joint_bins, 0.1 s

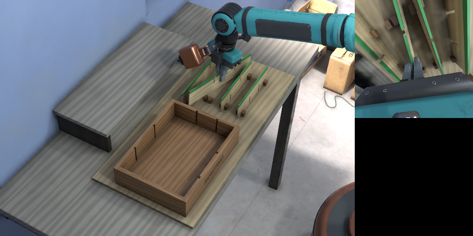R joints 22 7 98 5 74 -78, 682 -232 65, 5 7 -100, -82 58 0, 3. Camera 590 1239 1374, 11 -69 -72, -99 -16 0

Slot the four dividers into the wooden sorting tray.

127 127 123 127 134 130 0
